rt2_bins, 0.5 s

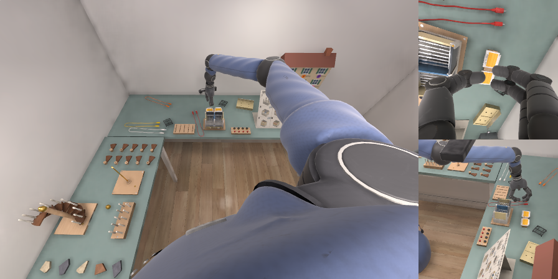R 991 -533 142, 18 -10 -98, 94 -27 20, 11, tips 0 -17 158, 15 16 160, -15 16 160. Base. Camera 125 -45 936, 53 -29 -80, -49 -87 0

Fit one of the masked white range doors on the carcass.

0 137 123 77 132 125 103 237 128 128 128 128 128 128 128 128 128 128 128 128
